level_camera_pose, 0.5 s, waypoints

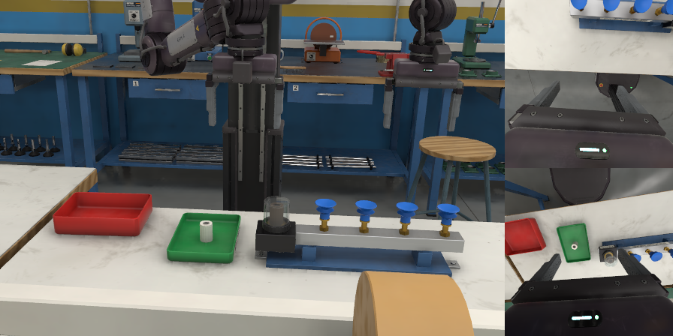R -11 243 959, 0 100 0, 99 0 -12, 110. L 327 255 1002, 0 100 0, -99 0 12, 110. Base. Camera 475, 0 33 94, 100 -1 0
R497561490500600500599500488110 L582564501500600500401500512110 B500500500

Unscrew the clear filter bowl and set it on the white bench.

B532494532
